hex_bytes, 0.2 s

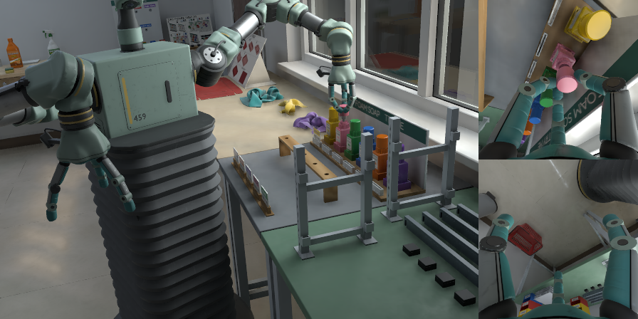R -313 382 811, 0 100 0, 83 0 56, 142, tips 0 -82 147, 71 41 147, -71 41 147. L 310 466 1549, 3 100 -2, 30 1 95, 21, tips 0 36 147, 7 -5 147, -8 -6 147. Base. Camera 620, -3 37 93, 100 9 0

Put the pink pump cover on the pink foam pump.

8008008008008008000008008008008008008008008008008097FE898800800800F59800800800800800800800800800800800800
